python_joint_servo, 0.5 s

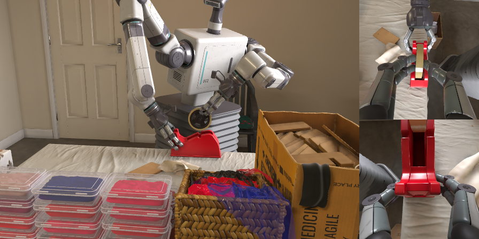R joints 5 142 -50 132 -135 -31 -58, 333 -405 50, 41 47 -78, 75 -66 0, 61, tips 0 -40 145, 12 38 146, -12 38 146. L joints 86 -18 -70 55 -80 82 -157, 406 -333 182, -48 -48 -73, -71 71 0, 11, tips 0 15 145, 12 -13 146, -12 -13 146. Torso joints 156. Camera 1310 -1188 504, -75 60 -28, 63 78 1
right.servo_j([0.087, 2.476, -0.865, 2.300, -2.359, -0.534, -1.005])
right.gripper.move(0.061)
right.move_thumb(0.000, -0.040, 0.145)
right.move_index(0.012, 0.038, 0.146)
right.move_middle(-0.012, 0.038, 0.146)
left.servo_j([1.499, -0.311, -1.216, 0.959, -1.403, 1.439, -2.744])
left.gripper.move(0.011)
left.move_thumb(0.000, 0.015, 0.145)
left.move_index(0.012, -0.013, 0.146)
left.move_middle(-0.012, -0.013, 0.146)
torso.move(0.156)

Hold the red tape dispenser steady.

right.servo_j([0.088, 2.479, -0.866, 2.301, -2.358, -0.537, -1.003])
right.gripper.move(0.046)
right.move_thumb(0.000, -0.009, 0.136)
right.move_index(0.012, 0.012, 0.140)
right.move_middle(-0.012, 0.013, 0.141)
left.servo_j([1.430, -0.282, -1.260, 0.985, -1.432, 1.386, -2.761])
left.gripper.move(0.000)
left.move_thumb(0.000, -0.003, 0.137)
left.move_index(0.012, 0.001, 0.140)
left.move_middle(-0.012, 0.002, 0.140)
